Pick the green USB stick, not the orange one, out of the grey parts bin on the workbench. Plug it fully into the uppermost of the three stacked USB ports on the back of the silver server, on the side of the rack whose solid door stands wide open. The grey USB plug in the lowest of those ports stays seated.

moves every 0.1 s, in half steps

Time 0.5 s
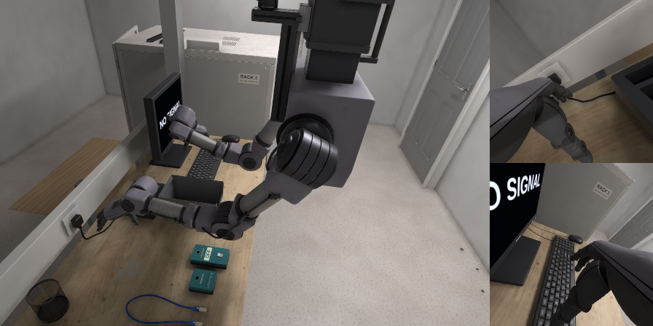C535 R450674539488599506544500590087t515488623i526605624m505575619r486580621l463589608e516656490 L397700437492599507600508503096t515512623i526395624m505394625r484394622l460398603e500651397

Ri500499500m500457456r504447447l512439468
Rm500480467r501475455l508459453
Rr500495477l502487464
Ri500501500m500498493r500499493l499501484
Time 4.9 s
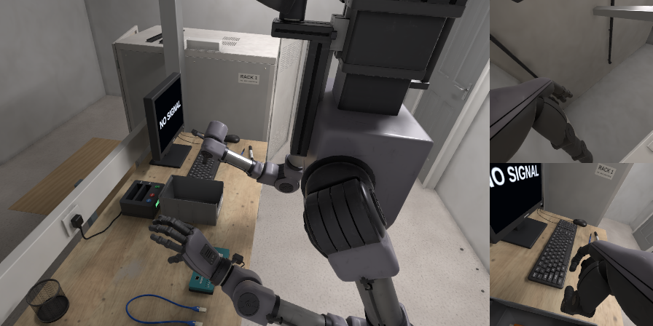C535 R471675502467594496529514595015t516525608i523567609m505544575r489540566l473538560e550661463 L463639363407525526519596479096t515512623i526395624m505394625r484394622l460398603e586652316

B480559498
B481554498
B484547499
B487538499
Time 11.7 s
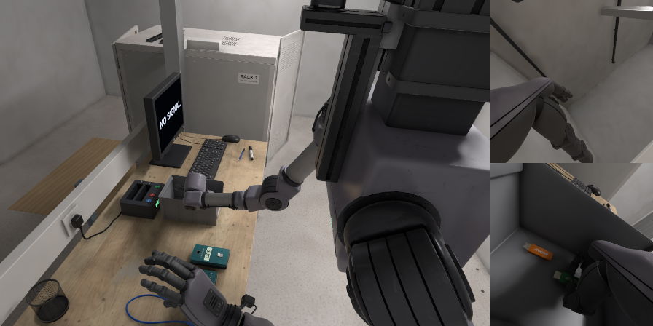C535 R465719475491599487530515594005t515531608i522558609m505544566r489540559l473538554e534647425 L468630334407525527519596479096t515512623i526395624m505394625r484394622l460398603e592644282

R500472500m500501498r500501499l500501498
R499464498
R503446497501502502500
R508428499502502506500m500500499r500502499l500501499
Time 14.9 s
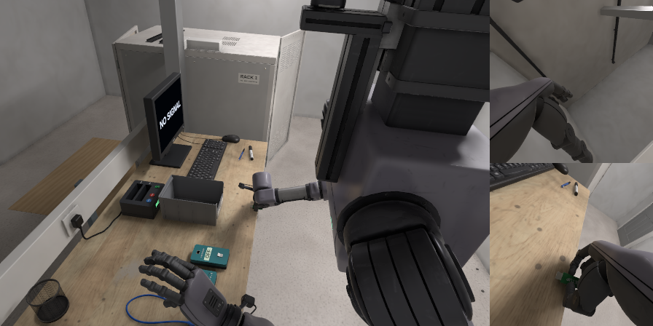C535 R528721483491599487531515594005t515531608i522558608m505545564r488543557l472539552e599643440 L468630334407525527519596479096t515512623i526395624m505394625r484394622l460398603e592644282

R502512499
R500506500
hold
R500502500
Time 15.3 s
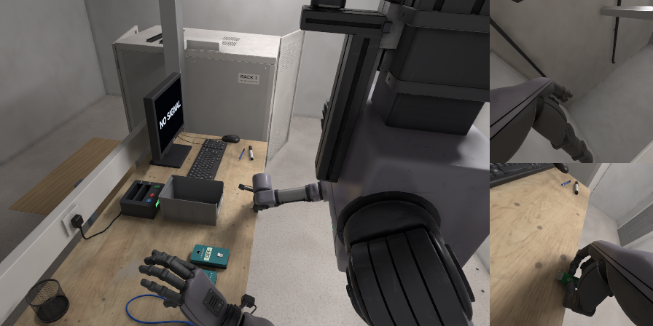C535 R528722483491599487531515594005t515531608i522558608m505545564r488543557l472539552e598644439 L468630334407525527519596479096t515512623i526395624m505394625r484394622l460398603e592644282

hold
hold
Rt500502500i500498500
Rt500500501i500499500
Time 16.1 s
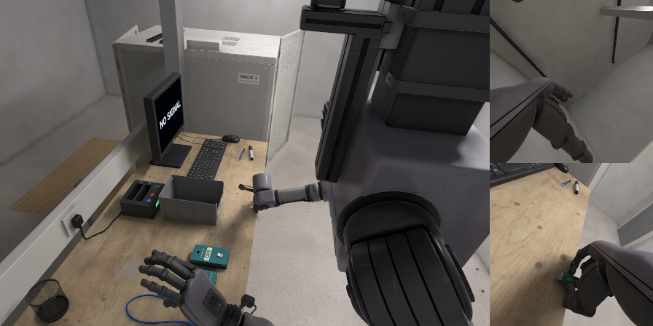C535 R528722483491599487531515594007t515530608i522560609m505545564r488543557l472539552e598644439 L468630334407525527519596479096t515512623i526395624m505394625r484394622l460398603e592644282

Rt500494500i500506500m500500501
Ri500507500m500499505r500498504l500499504
Rt500497500i500507501m500499507r500499505
Ri500505501m500499507r500499505l500499505
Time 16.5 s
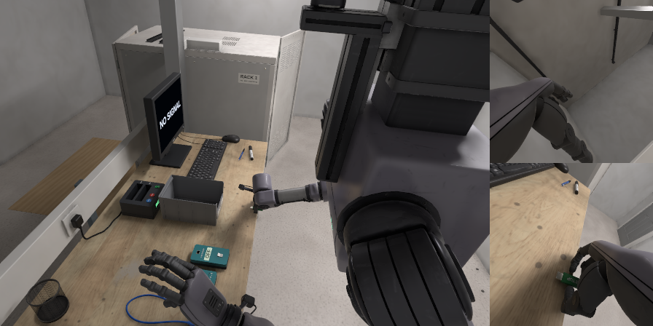C535 R528722483491599487531515594014t515525608i523566608m505543570r488541561l473538555e598644439 L468630334407525527519596479096t515512623i526395624m505394625r484394622l460398603e592644282

R500496500i500504501m500500505r500499505l500499504
R500484500i500504502m500500503r500499504
R506468500i500501501m500500502r500499503l500500502
R515452499i500499500
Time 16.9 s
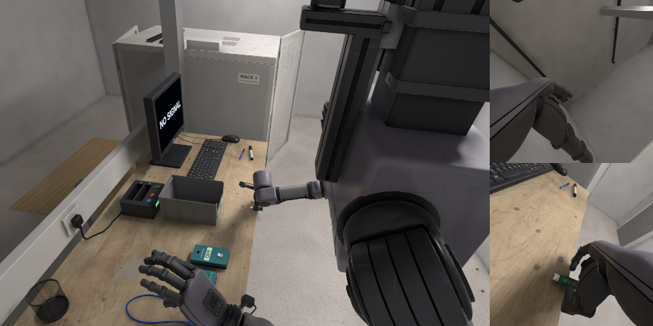C535 R529717483491599487531515594016t515525608i523569610m505543574r489540565l473538559e600642441 L468630333407525527519596479096t515512623i526395624m505394625r484394622l460398603e592644282

R527448497r500500501l500500501
R536452494
R534464495
R518482496
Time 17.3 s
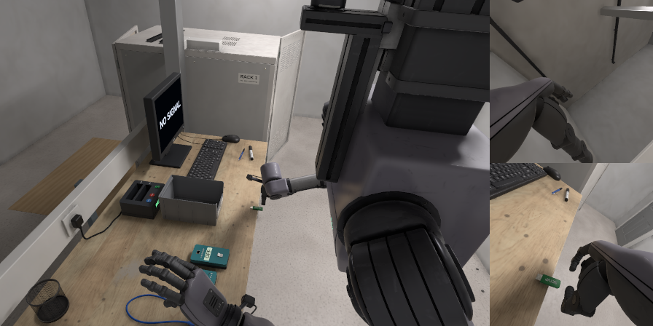C535 R535708482491599487531515594015t515525608i523568609m505543574r489540566l473538559e609634448 L468630334407525527519596479096t515512623i526395624m505394625r484394622l460398603e592644282

hold
hold
hold
hold
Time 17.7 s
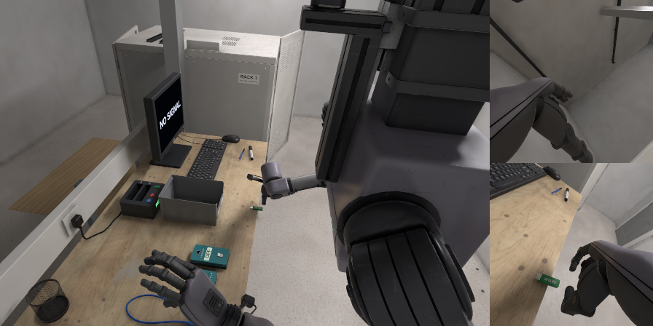C535 R535708482491599487531515594015t515525608i523568609m505543574r489540566l473538559e610633449 L468630334407525527519596479096t515512623i526395624m505394625r484394622l460398603e592644282

hold
R501500502
hold
R501500502
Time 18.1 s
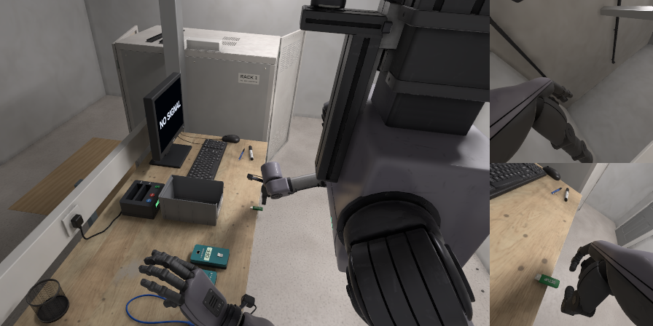C535 R535708482491599487531515594015t515525608i523568609m505543574r489540566l473538559e610633449 L468630334407525527519596479096t515512623i526395624m505394625r484394622l460398603e592644282

hold
hold
Rt500499501i500501502m500500501
Rt500494508i501508510m500501512
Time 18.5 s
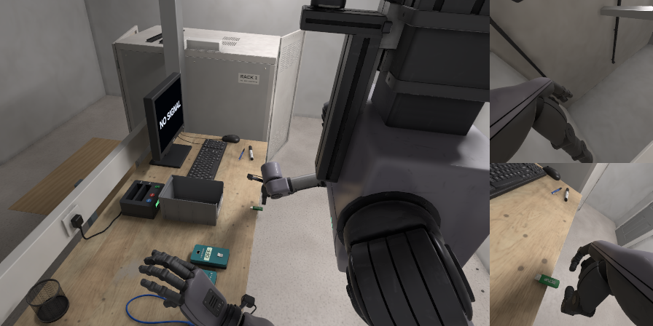C535 R535708482491599487531515594016t515525609i523569611m505543575r489540566l473538559e610633449 L468630334407525527519596479096t515512623i526395624m505394625r484394622l460398603e592644282

Rt500481515i502523516m500513533
Rt500471515i503530513m500544548
Rt500469508i502527505m500558539
Ri501513500m500545520
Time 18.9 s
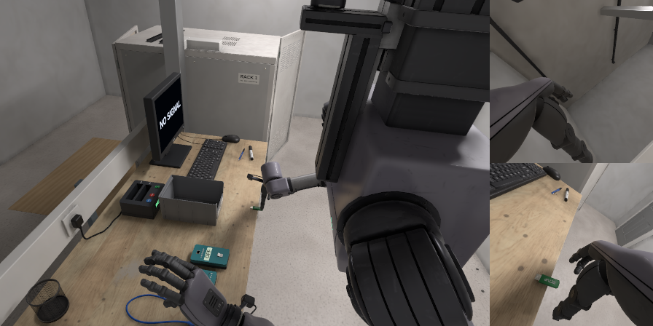C535 R535708482491599487531515594087t515493625i526602625m505589626r489540566l473538559e610633449 L468630334407525527519596479096t515512623i526395624m505394625r484394622l460398603e592644282

Rt500490498i501506499m500528502
Ri500502499
hold
hold
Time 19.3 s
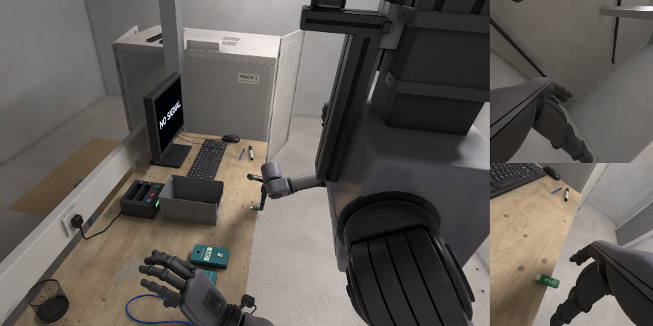C535 R535708482491599487531515594096t515488623i526602626m505606625r489540566l473538559e610633449 L468630334407525527519596479096t515512623i526395624m505394625r484394622l460398603e592644282

R501502472492490509500t500505501i500499500m500496500
R504504444485480518500t500509502i500496500m500492500
R510508435482476521500t500512501i499493499m500489500
R507508440480476522500t500512500i500495498m500489500
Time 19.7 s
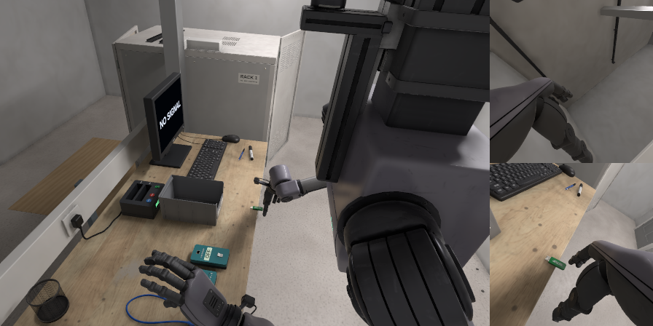C535 R536709471482595475515528595082t515498625i525594627m505597625r489540566l473538559e616629447 L468630333407525527519596479096t515512623i526395624m505394625r484394622l460398603e592644282

R507506447480476522500t500511500i500497498m500489500
R512506454480476522500t500510500i500496499m500489500
R514508461481476524500t500510500i499493500m500489500
R515508470481476524500t500511500i499490500m500489500
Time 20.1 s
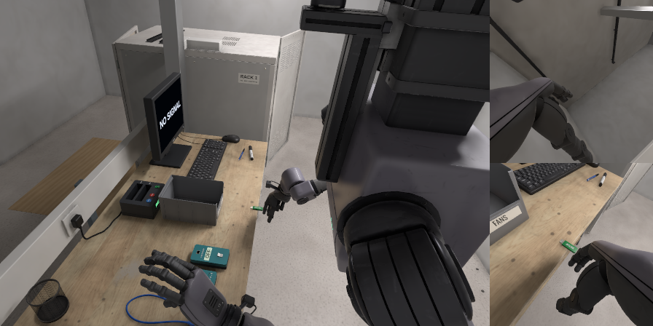C535 R538710462474588460495540591063t515509625i524589625m505585625r489540566l473538559e624620449 L468630334407525527519596479096t515512623i526395624m505394625r484394622l460398603e592644282

R516508478482476523500t500511500i499489500m500489500
R518510485482476523500t500510500i499489500m500489500
R521510493481478525500t500509500i499489500m500495500
R522510503482482527500t500502500i499493500m500495500
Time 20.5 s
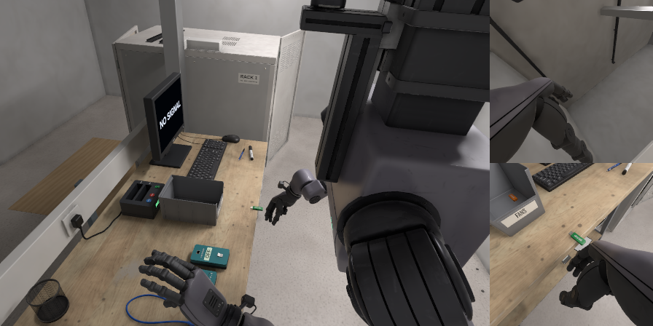C535 R542711457467574442469550581036t515522625i523574625m505573625r489540566l473538559e627612454 L468630334407525527519596479096t515512623i526395624m505394625r484394622l460398603e592644282

R524510515485490530500t500503500i500495500m500496500
R523510524490500533500t500501500i500499500m500498500
R518508534497508535500t501506499i500497499m500497499r500500498l500500498
R513508538503514533500t500502500i500498500m500499500r500499500l500500501e503514484
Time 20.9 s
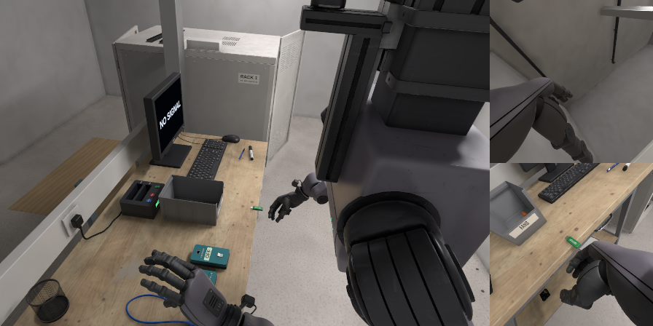C535 R545713462453562438458546578031t515524624i523571625m505570625r489540566l473538559e628610455 L468630334407525527519596479096t515512623i526395624m505394625r484394622l460398603e592644282

R509508539506520530500t500503500i500498500m500498500r500500499l500500499e502520480
R509508539508524529500t500499500i500501500m500500501r500500501l500500501e500528470
R508508535509524526500t500499500i500499500
R508510531510524524500
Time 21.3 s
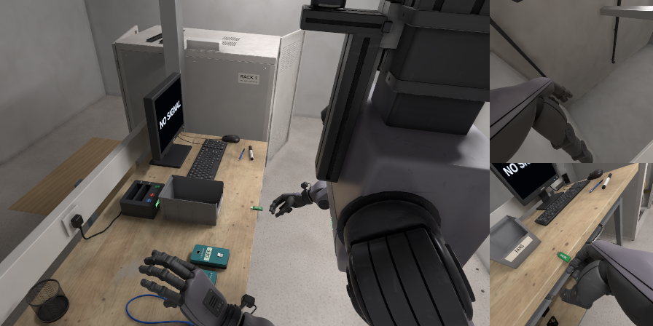C535 R546713471431552450463533587029t515525624i523570625m505569626r489540566l473537559e628615449 L468630334407525527519596479096t515512623i526395624m505394625r484394622l460398603e592643282

R508508529512526523500i500499500
R509508526512528523500
R508508523512528523500
R506506517514528523500
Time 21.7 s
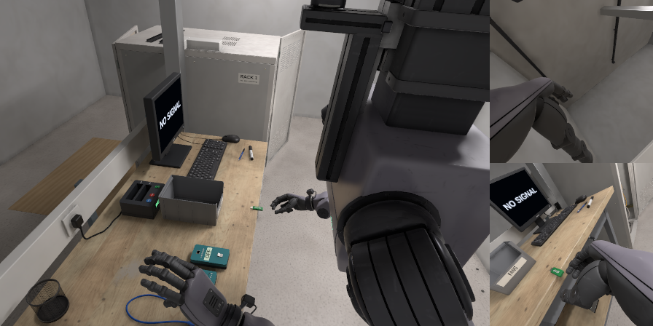C535 R548715478413541472478518596029t515525624i522569625m505569626r489540566l473538559e627623441 L468630334407525527519596479096t515512623i526395624m505394625r484394622l460398603e592643282

R505506513513528521500
R503508509512530521500
R502508506512528521500
R501506502513528519500
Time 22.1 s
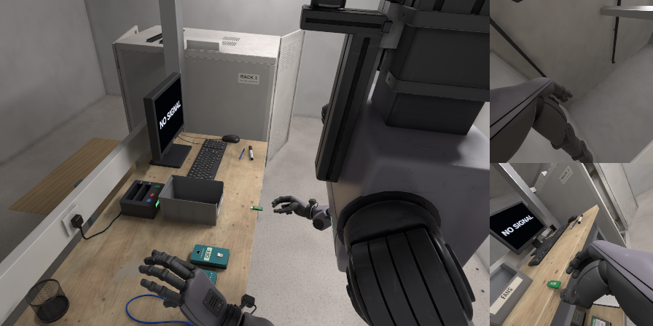C535 R548715481404528495496507600029t515525624i522569625m505569626r489540566l473538559e623631432 L468630333407525527519596479096t515512623i526395624m505394625r484394622l460398603e592643282

R501506497513528519500
R500508494513528519500
hold
R499502498501506504500
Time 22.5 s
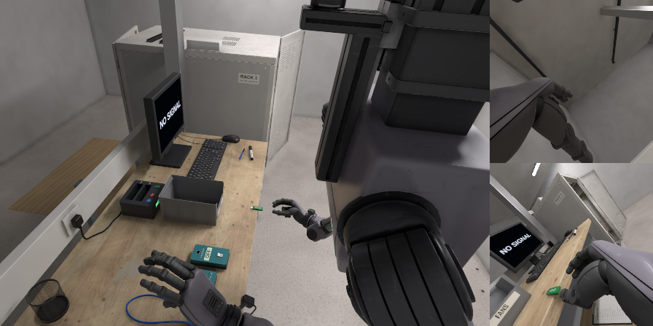C535 R548716481402518511511500599029t515525624i522569625m505569626r489540566l473538559e616638425 L468630333407525527519596478096t515512623i526395624m505394625r484394622l460398603e592643282

hold
hold
hold
hold
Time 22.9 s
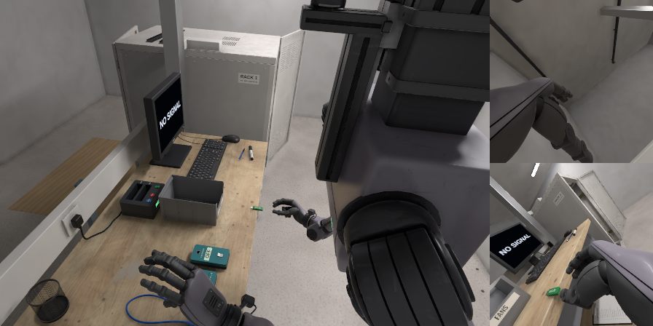C535 R548716481402518512512500599029t515525624i522569625m505569626r489540566l473538559e616638425 L468630334407525527519596479096t515512623i526395624m505394625r484394622l460398603e592643282

R480506503
R459512503
R449514505503502501500
R453512505
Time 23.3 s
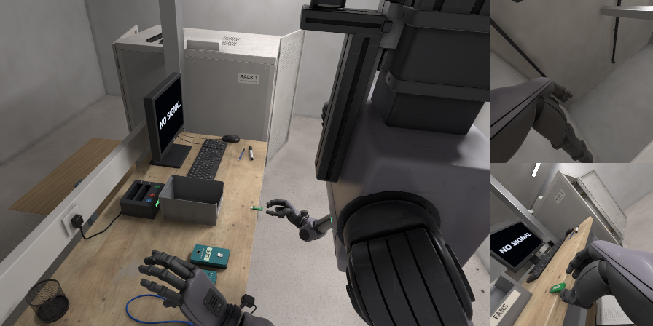C535 R541718481402517512512500599029t515525624i522569625m505569626r489540566l473538559e612642425 L468630334407525527519596479096t515512623i526395624m505394625r484394622l460398603e592643282

R460510505
R466506505
R478504503
R485502501
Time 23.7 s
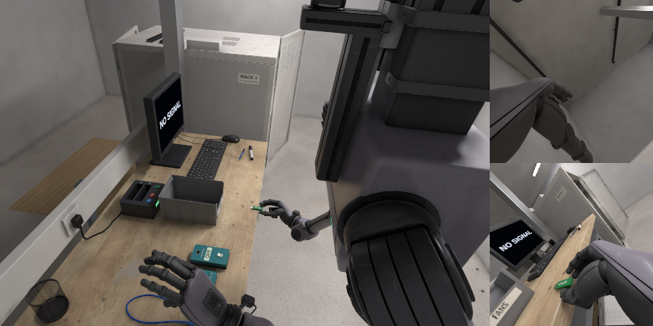C535 R533720482402517513513499599029t515525624i522569625m505569626r489540566l473538559e606644425 L468630334407525527519596479096t515512623i526395624m505394625r484394622l460398603e592643282

R494500500
hold
hold
Rt500501500i500499500m500497499
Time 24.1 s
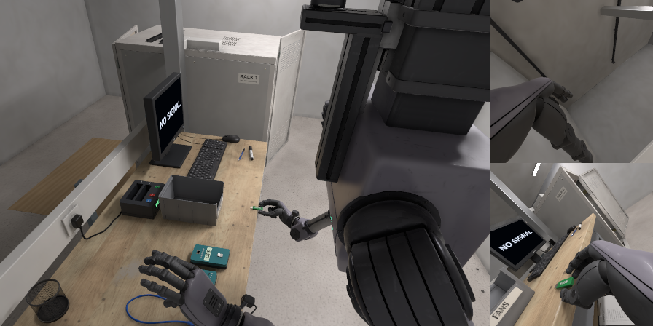C535 R533720482402517513513499599029t515525624i522569625m505569626r489540566l473538559e606645425 L468630334407525527519596479096t515512623i526395624m505394625r484394622l460398603e592643282

Rt500505500i500496500m500494499
Rm500494500
Ri500496500m500495500
Rt500504500i500496500m500495500
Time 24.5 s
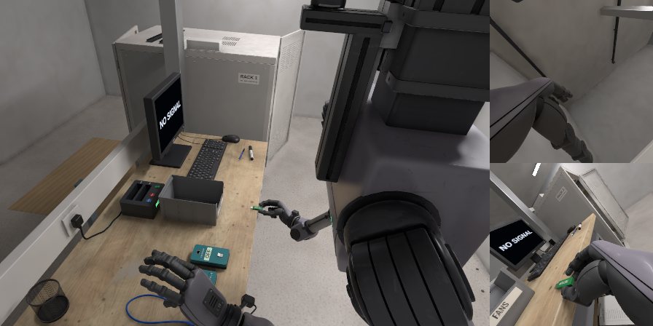C535 R533720482402517513513499599019t515530624i522564625m505562625r489540566l473538559e606645425 L468630334407525527519596479096t515512623i526395624m505394625r484394622l460398603e592643282

Rt500504500i500496500m500495500
Ri500496500m500495500
Rt500504500i500496500m500495500
Rt500499500i500496500m500500499
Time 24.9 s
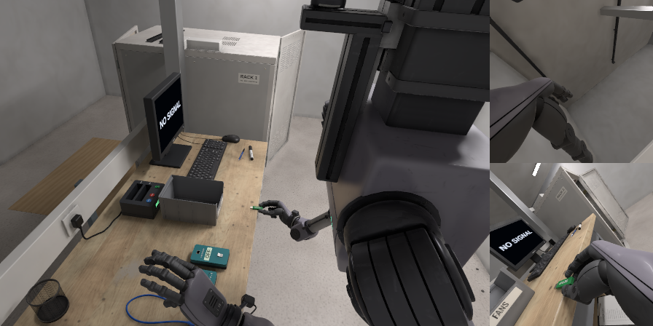C535 R533720482402517513513499599012t515532625i522560625m505558626r489540566l473538559e606645425 L468630334407525527519596479096t515512623i526395624m505394625r484394622l460398603e592643282

Ri500496500m500501499
Rt500503499i500500499m500498499
Rt500509498i500499499m500495499r500500499l500500499
Rt501512497i500498499m500494499r500500497l500500497
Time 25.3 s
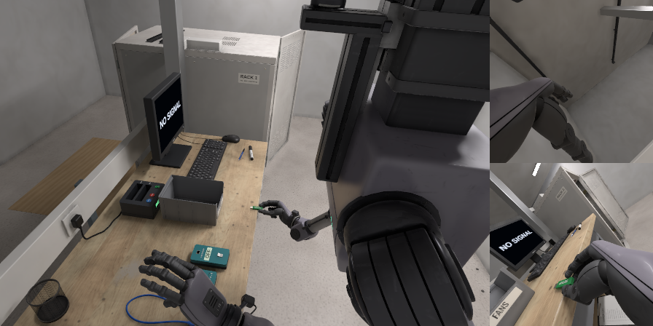C535 R533720482402517513513499599011t515532624i522559625m505558626r489540566l473538559e606645425 L468630334407525527519596479096t515512623i526395624m505394625r484394622l460398603e592643282

hold
Rt501509498i500496499m500494498r500500497
Rt500508498m500494497r500500497l500500498
Rl500500498
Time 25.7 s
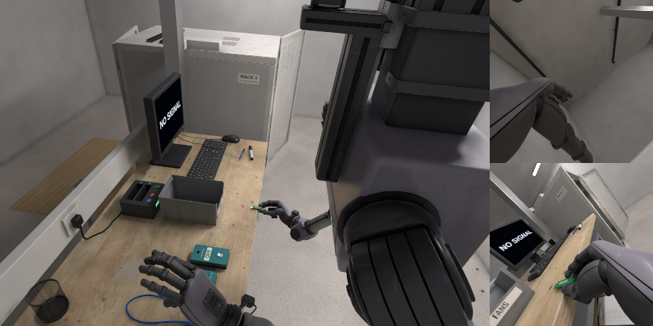C535 R533720482402517513513499599010t515533624i522559625m505558626r489540562l473538556e606645425 L468630334407525527519596479096t515512623i526395624m505394625r484394622l460398603e592643282

Rr500500497l500500498
Rr500501497l500500498
Rt500506498i500498499m500496498r500500498
Rt500502500i500499500m500499500r500500501l500501500
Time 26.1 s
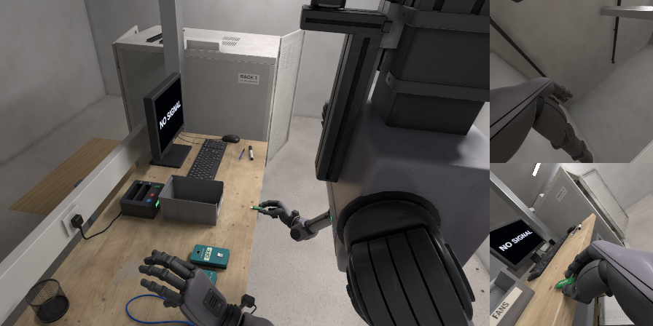C535 R533720482402517513513499599010t515533624i522559625m505557625r488541559l473538554e606645425 L468630334407525527519596479096t515512623i526395624m505394625r484394622l460398603e592643282

Rt500499500i500501500m500501500l500500501
Rr500500502
Ri500501500m500501500
Rt500499500i500502500m500501500
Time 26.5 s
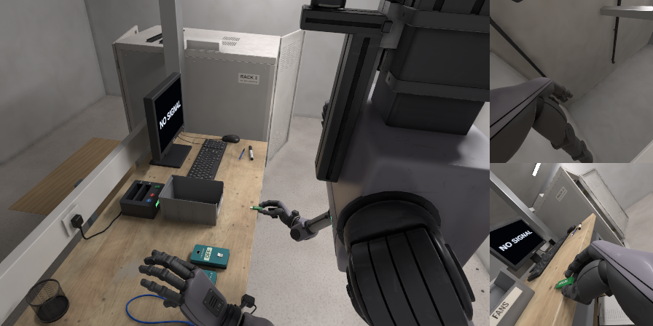C535 R533720482402517513513499599013t515531625i522560625m505559626r489540561l473538555e606645425 L468630334407525527519596479096t515512623i526395624m505394625r484394622l460398603e592643282

Rt500497500i500504500m500503500
Rt500495499i501506500m500508499r500500502l500500502
Rt500497499i500504500m500507499r500500503l500500503
Rt500499500m500504500r500500504l500500504
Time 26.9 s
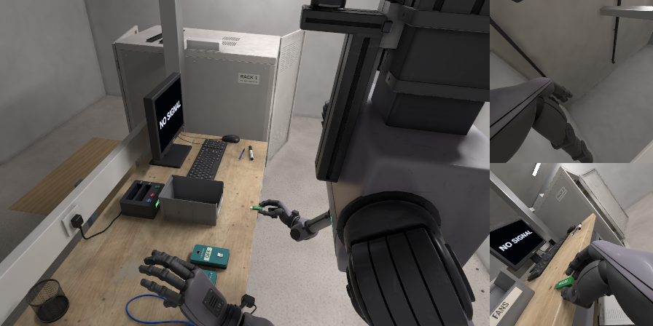C535 R533720482402517513513499599022t515528624i522565625m505565625r489540562l473537556e606645425 L468630334407525527519596479096t515512623i526395624m505394625r484394622l460398603e592643282

hold
Rr500500502
R500498500l500500501
Rr500500501
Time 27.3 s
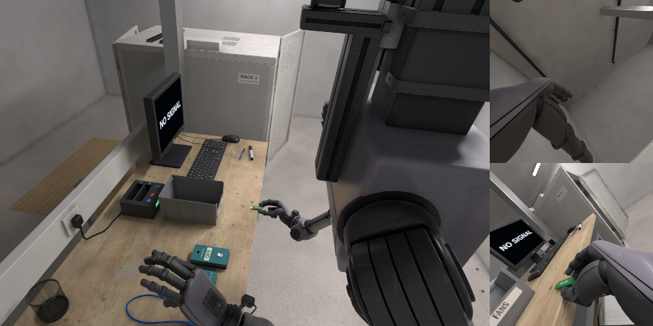C535 R533720482402517513513499599023t515528625i522566625m505566625r489540565l473538559e606644425 L468630334407525527519596479096t515512623i526395624m505394625r484394622l460398603e592643282

hold
hold
Rt500504500i500497500m500496500
Rt500506500i500496500m500495500
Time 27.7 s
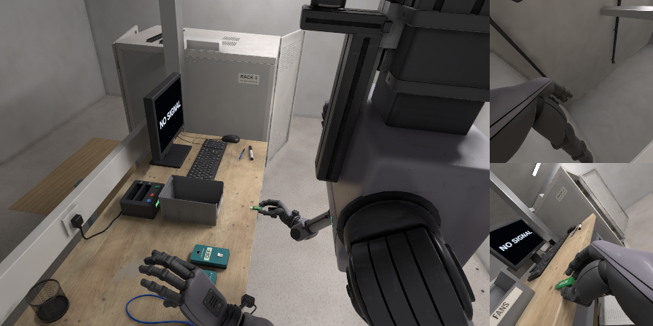C535 R533720482402517513513499599020t515529625i522564625m505564626r489540566l473537559e606644425 L468630334407525527519596479096t515512623i526395624m505394625r484394622l460398603e592643282

Rm500494500
Rt500505500i500496500m500494500
Rt500505500i500496500m500494500
Rt500500499i500496500m500500499
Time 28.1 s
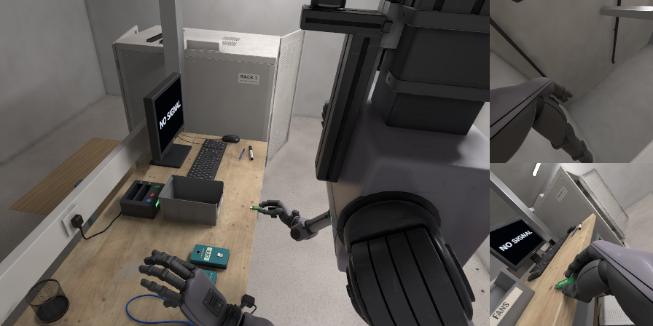C535 R533720482402517513513499599012t515533625i522560625m505560626r489540566l473538559e606644425 L468630334407525527519596479096t515512623i526395624m505394625r484394622l460398603e592643282

Rt500500499i500495500
Rt500506499i500499500m500496499
Rt501511498i500499499m500493499r500500499l500500499
Rt501513497i500498499m500493498r500500497l500500497
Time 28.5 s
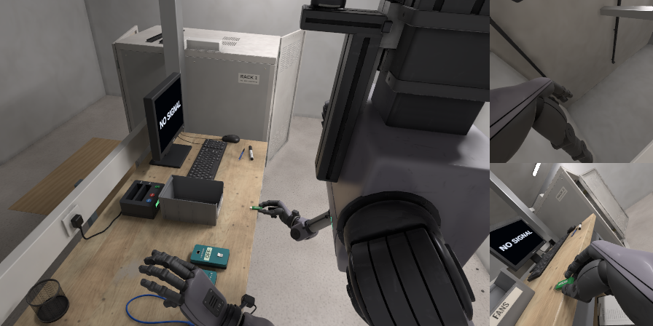C535 R533719482402517513513499599010t515534625i522559625m505559627r489540565l473538559e606644425 L468630334407525527519596479096t515512623i526395624m505394625r484394622l460398603e592643282

Ri500496498m500493497
Rr500500497
Rr500500497l500500498
Rl500500498
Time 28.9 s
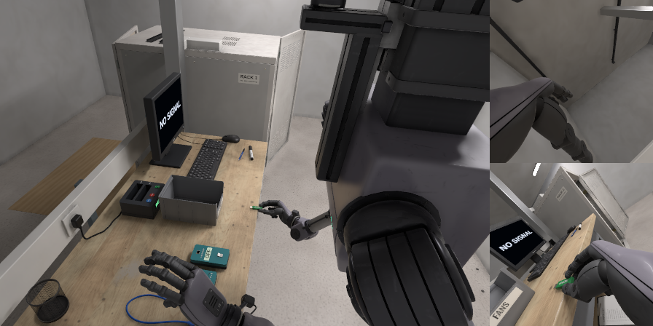C535 R533720482402517513513499599009t515535625i521559625m505559626r489540562l473538556e606644425 L468630334407525527519596479096t515512623i526395624m505394625r484394622l460398603e592643282

Rr500500497l500500498
R500496500t501514496i500495499m500491496r500501497l500500498
R500488500t501517494i499493498m500489495l500501498
R500478500r500501498l500501498
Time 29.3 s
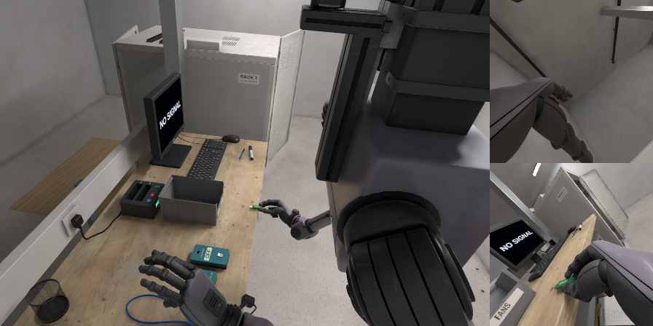C535 R533718482402517513513499599009t515535625i521559625m505559626r488541558l473538554e608644425 L468630334407525527519596479096t515512623i526395624m505394625r484394622l460398603e592643282

R498470501r500501498l500501498
R508452499
R523424499
R533404497t501517494m500488494r500501499l500501499
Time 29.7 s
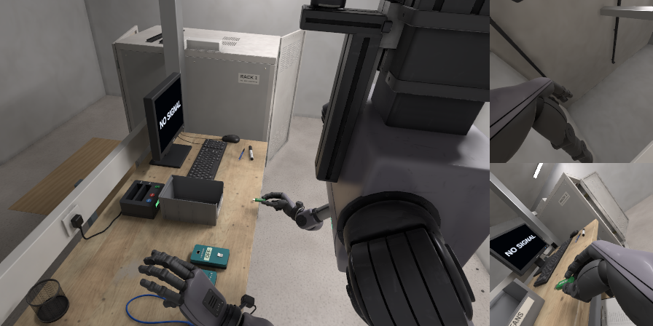C535 R535707482402517513513499599008t515536624i521558625m505559626r488542557l473539552e619635430 L468630333407525527519596478096t515512623i526395624m505394625r484394622l460398603e592643282

R535400497t501519493i499492497m500487494
R523424494t501521492i499491497m500486493l500501499
R509464497t501522492
Rl500501500
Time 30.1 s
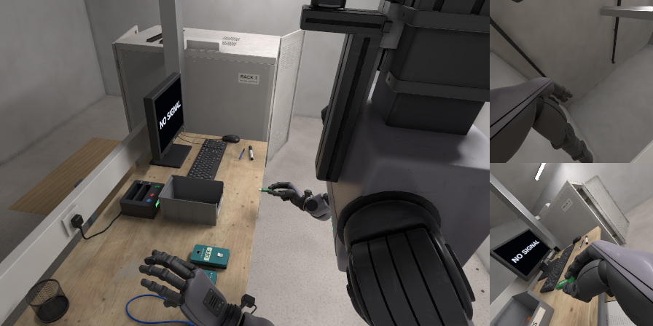C535 R540692481402518513513499599007t515536624i521556625m505559626r488543556l472540551e630621439 L468630334407525527519596479096t515512623i526395624m505394625r484394622l460398603e592643282

Rm500485493
hold
B500499500
B500496500
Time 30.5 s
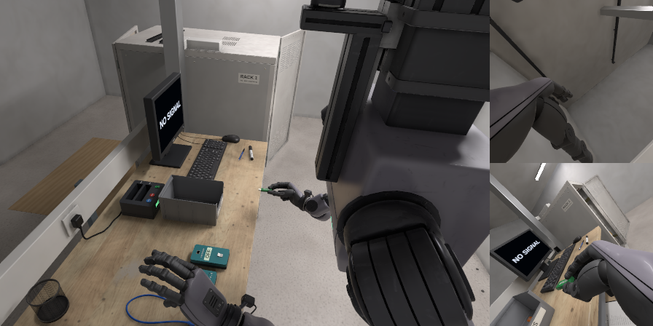C535 R540692481402517513513499599007t515536625i521556625m505559626r488543556l472540551e629621439 L468630334407525527519596478096t515512623i526395624m505394625r484394622l460398603e592643282

B500491500
B500486500
B499482500
B499478500
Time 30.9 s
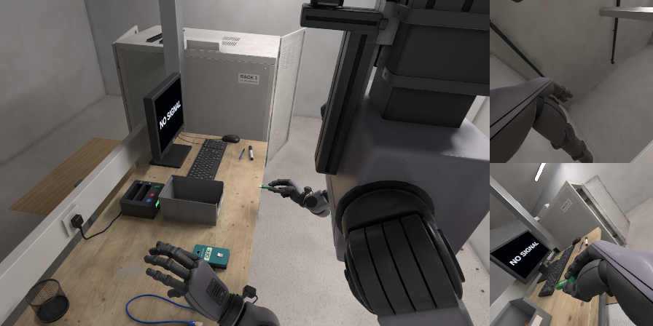C535 R541692488402517513513499599007t515536625i521556625m505559626r488543556l472540551e630621444 L469630340407525527519596478096t515512623i526395624m505394625r484394622l460398603e593643287

B499474500
B499470500
B499465500
B499462500
